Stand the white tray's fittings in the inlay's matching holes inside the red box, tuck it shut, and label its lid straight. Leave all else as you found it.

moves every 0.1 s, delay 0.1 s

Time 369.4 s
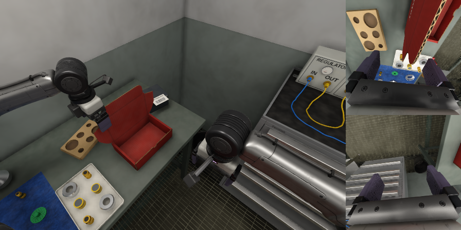C549 R531614300500600500420500560094e591576245 L437608340500600500580500439094e365574304

hold
L497500496
L494500490500499500460
L498499481500491500460
L509497473500480500460
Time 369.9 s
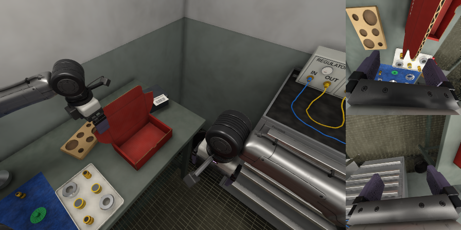C549 R531614300500600500420500560094e591576245 L436608336500600500583500444092e363577302

L517498471500472500460
L521502474500468500460
L521510480500467500463
L520520489499467500500
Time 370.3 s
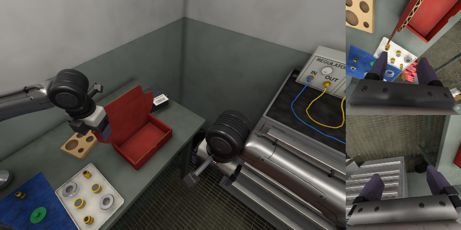C549 R531614300500600500420500560094e591576245 L444609325500600501599500485056e366573305

L519529496499467499500
L518534500500467499500
L517535501500467500500
L517535501500467500500e523478520
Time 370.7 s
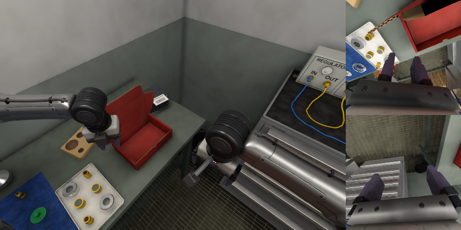C549 R531614300500600500420500560094e591576246 L452623324500600500594500534037e372566312

L517534501500468499500e527474521
L516533501501469499500e532472522
L512528501500474500500e530479519
L509518501500482500500
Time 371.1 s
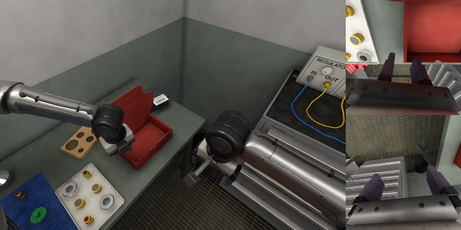C549 R531614300500600500420500560094e591576245 L458637324500600500571500571037e385555321

L505510501500490500500
L502503500500496500500
hold
hold
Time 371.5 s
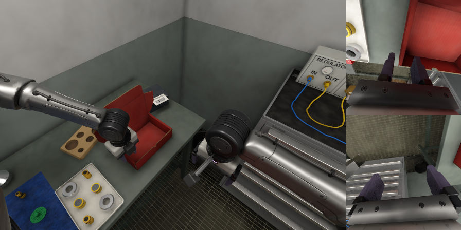C549 R531614300500600500420500560094e591575245 L460639325500600500564500577037e388554323

L500501500500500499496
L500508500e506496503
L499516500e512493506
L500521500e515497508
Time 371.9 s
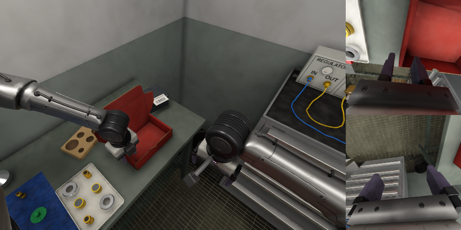C549 R531614300500600500420500560094e591576245 L460643325500600500564500577037e391553324

L500524500e516500509
L499520500e516497508
L499514500500500500496e514497506
L500507500
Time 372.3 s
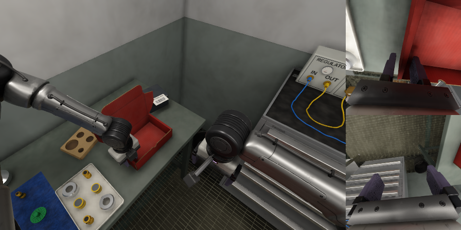C549 R531614300500600500420500560094e591576245 L460651325500600500564500577029e397552327

L500503500500500500496
hold
L500500500500500500496
hold
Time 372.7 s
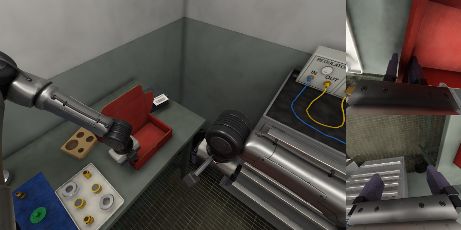C549 R531614300500600500420500560094e591576246 L460652325500600500564500577021e398552328

L500500500500500500496
hold
L500500500500500500496
hold
